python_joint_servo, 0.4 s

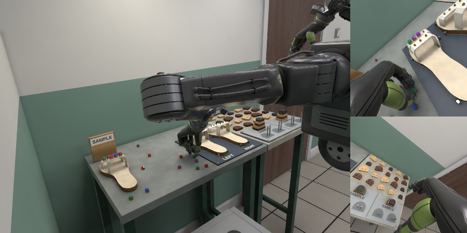R joints 120 68 -78 121 -89 96 -127, 394 -271 350, 0 0 -100, 100 0 0, 96, tips 15 -12 123, 21 106 124, 4 106 125, -13 107 122, -28 104 102. L joints 90 76 -115 126 37 -54 77, 417 300 22, -2 -3 -100, -100 -8 2, 16, tips 15 -31 124, 24 -62 126, 6 -62 126, -10 -41 66, -22 -39 60. Torso joints 381. Camera -267 688 424, 86 -40 -30, -44 -90 -7
right.servo_j([2.099, 1.192, -1.362, 2.120, -1.556, 1.677, -2.216])
right.gripper.move(0.096)
right.move_thumb(0.015, -0.012, 0.123)
right.move_index(0.021, 0.106, 0.124)
right.move_middle(0.004, 0.106, 0.125)
right.move_ring(-0.013, 0.107, 0.122)
right.move_little(-0.028, 0.104, 0.102)
left.servo_j([1.572, 1.319, -2.013, 2.206, 0.652, -0.940, 1.340])
left.gripper.move(0.016)
left.move_thumb(0.015, -0.031, 0.124)
left.move_index(0.024, -0.062, 0.126)
left.move_middle(0.006, -0.062, 0.126)
left.move_ring(-0.010, -0.041, 0.066)
left.move_little(-0.022, -0.039, 0.060)
torso.move(0.381)

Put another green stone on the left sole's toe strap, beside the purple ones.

left.servo_j([1.531, 1.302, -2.020, 2.185, 0.602, -0.917, 1.374])
left.gripper.move(0.005)
left.move_thumb(0.015, -0.035, 0.124)
left.move_index(0.024, -0.055, 0.125)
left.move_middle(0.006, -0.055, 0.125)
left.move_little(-0.021, -0.039, 0.060)
